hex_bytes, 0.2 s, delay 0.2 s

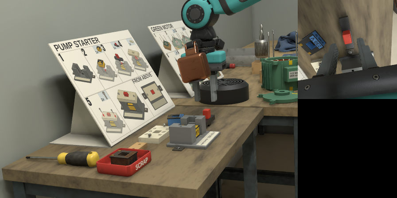R 132 248 1146, 0 100 0, 90 0 -43, 36. Camera 1090, -2 21 98, 100 9 0

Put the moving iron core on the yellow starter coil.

8038028D3800800800AD4
